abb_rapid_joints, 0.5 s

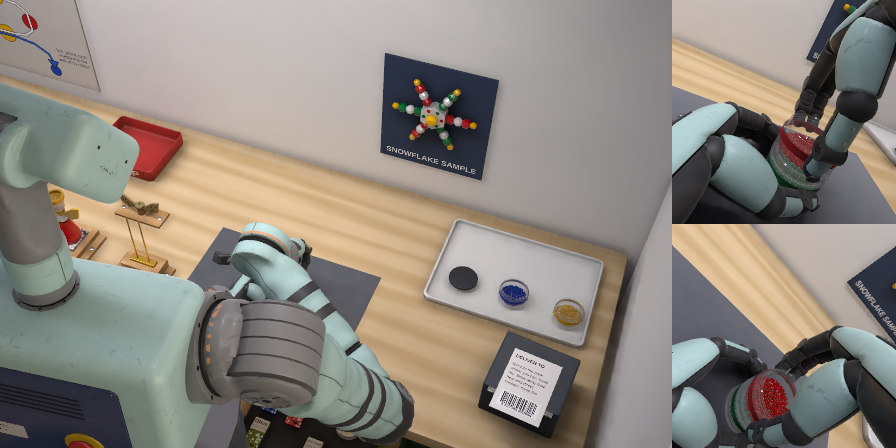R joints 21 26 -38 123 40 -121 100, 408 -139 55, 0 0 -100, 98 -21 0, 48, tips 12 7 105, 18 67 106, 3 68 106. L joints 14 4 -50 87 -26 -22 126, 405 -139 20, 18 -93 -33, -98 -19 0, 43, tips 13 -12 105, 19 -67 106, 5 -68 105. Torso joints 280. Base. Camera -420 -426 1154, 65 16 -74, 23 -97 -1
T_ROB_R: MoveAbsJ [20.6,25.8,-37.5,122.7,39.8,-121.0,100.0], vmax, fine, tool0;
T_ROB_R: g_MoveTo 48.2;
T_ROB_R: Set_thumb [12.3,7.1,104.8];
T_ROB_R: Set_index [17.8,67.4,105.7];
T_ROB_R: Set_middle [3.5,68.5,105.6];
T_ROB_L: MoveAbsJ [14.0,4.1,-49.9,86.8,-26.1,-22.2,126.0], vmax, fine, tool0;
T_ROB_L: g_MoveTo 42.8;
T_ROB_L: Set_thumb [13.1,-12.4,104.6];
T_ROB_L: Set_index [19.1,-67.3,105.6];
T_ROB_L: Set_middle [4.9,-68.3,105.4];
Set_torso [280.0];
Set_base [0.0,0.0,0.0];

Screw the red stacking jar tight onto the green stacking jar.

T_ROB_R: MoveAbsJ [32.2,53.6,-46.6,118.8,66.6,-65.7,30.0], vmax, fine, tool0;
T_ROB_R: g_MoveTo 56.6;
T_ROB_R: Set_thumb [12.3,4.1,104.7];
T_ROB_R: Set_index [17.9,73.8,105.7];
T_ROB_R: Set_middle [3.4,73.8,105.6];
T_ROB_L: MoveAbsJ [13.8,3.9,-49.7,86.4,-26.5,-21.9,126.0], vmax, fine, tool0;
T_ROB_L: g_MoveTo 28.2;
T_ROB_L: Set_thumb [15.0,-50.3,91.6];
T_ROB_L: Set_index [16.7,-41.9,98.6];
T_ROB_L: Set_middle [4.1,-53.6,102.3];
Set_base [-0.1,0.0,0.0];
